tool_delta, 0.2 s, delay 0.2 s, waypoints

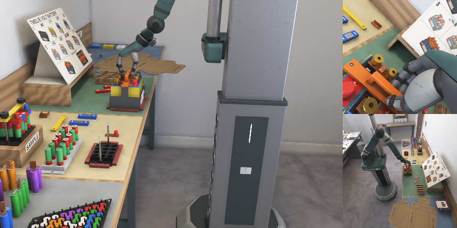R -170 471 1631, -1 100 -2, -100 -1 -2, 13, tips 16 31 125, 24 60 125, 5 59 124. Base. Camera 1431, 1 37 93, 100 -4 0

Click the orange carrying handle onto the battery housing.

R500500501499499500513t499493500i497507500m499508501 B500500500
